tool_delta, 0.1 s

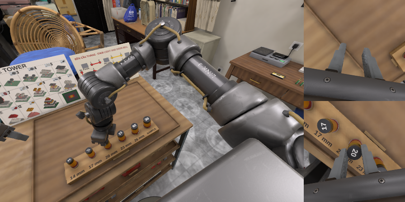R -204 498 259, -21 98 0, 4 1 100, 27. L -514 438 243, 7 97 25, 95 0 -30, 32. Base. Camera 599, 0 71 71, 100 0 0

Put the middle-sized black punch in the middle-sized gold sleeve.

R499500508500500500473 L500500500 B500500500
